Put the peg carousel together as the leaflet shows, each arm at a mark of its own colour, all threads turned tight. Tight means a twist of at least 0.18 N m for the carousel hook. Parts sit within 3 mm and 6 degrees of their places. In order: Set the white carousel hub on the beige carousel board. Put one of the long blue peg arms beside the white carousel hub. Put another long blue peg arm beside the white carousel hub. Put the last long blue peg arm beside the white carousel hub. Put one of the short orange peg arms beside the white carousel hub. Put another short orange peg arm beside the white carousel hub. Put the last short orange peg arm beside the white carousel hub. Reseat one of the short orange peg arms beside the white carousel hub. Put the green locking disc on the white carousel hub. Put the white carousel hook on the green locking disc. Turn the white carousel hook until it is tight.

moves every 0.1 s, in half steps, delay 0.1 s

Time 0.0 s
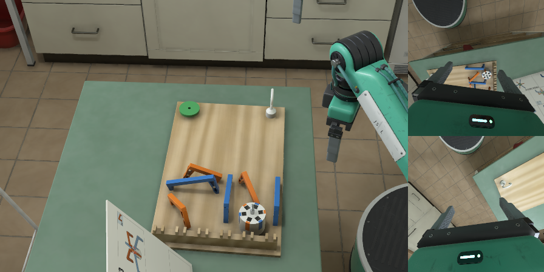C546 R561732584500600500458500409110e620688655 L569730467500600500459500409110e615716398

R504498501 L504498501
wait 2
L501498502
L499498502
L499500502
L499500502502500501500
L498500501
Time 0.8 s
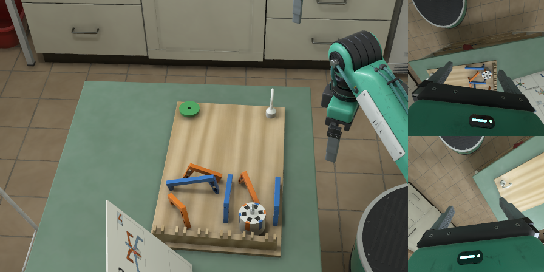C546 R561732584500600500458500409110e620688655 L568730467500600501459500409110e615716398

L498502501502500499500
L498502501e494506505
L496502501e493510504
L493502502502500501500e494506505
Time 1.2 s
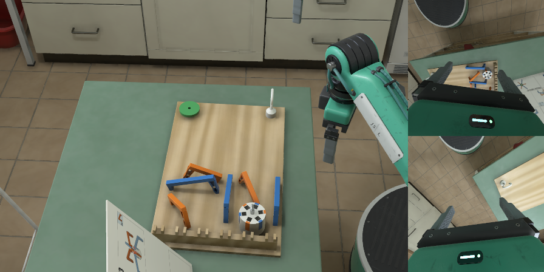C546 R561732584500600500458500409110e620689655 L567731467500600502459502409110e615717398

L495504503502500499500e497504503
L495504503502500499500e497508503
L493504502502500499500e496506501
L491504503502500499500e496502501
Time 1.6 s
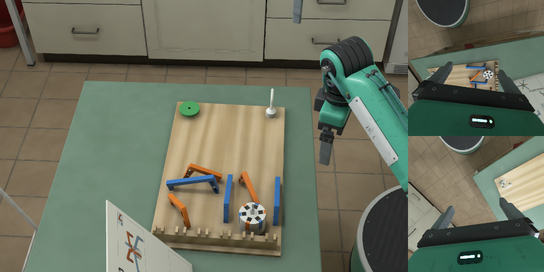C546 R561732584500600500458500409110e620688655 L565732468501600504459504409110e614719398

L491506503502500499500e495506503
L490506505504500501500e495506503
L488506505504500501500e495506503
L489508503502500499500e493506502
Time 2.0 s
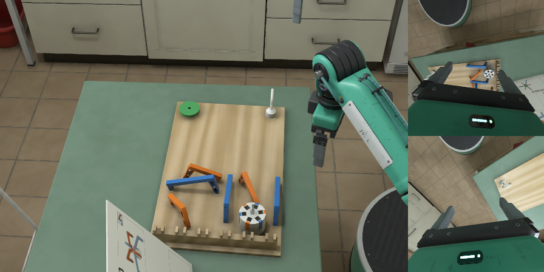C546 R561732584500600500458500409110e620688655 L562734468502600507459507409110e613720399

L488506505502502499500e488506507
L488506507502502499500e488504505
L486506504e491504503
L486508504502500499500e493504502
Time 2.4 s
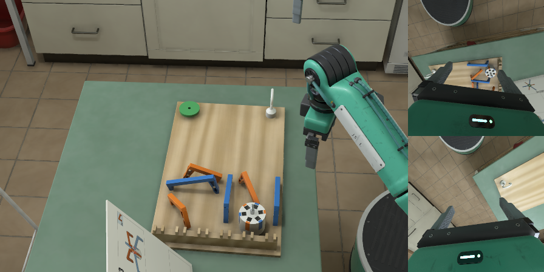C546 R561732584500600500458500409110e620688655 L559736469503600508458509409110e611721400

L486508506e491502503
L486508506502502501500e491504503
L486508506502502501500e491504503
L484508506502500501500e488498507
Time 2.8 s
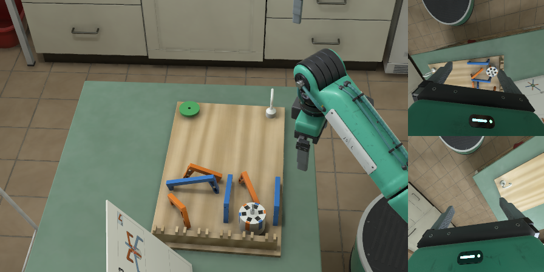C546 R561732584500600500458500409110e620688655 L554738470504599510458511410110e608723401

L484508506502500499500e491498503
L484508506e491496503
L484508506500502500500e488496505
L484506504e488496505
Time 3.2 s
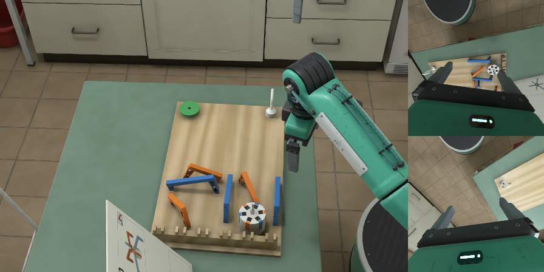C546 R561732584500600500458500409110e620688655 L551740471505599512458513410110e606723402

L484506504e491496503
L484508504e491496503
L485508502e488496507
L485508502499502502500e488498507
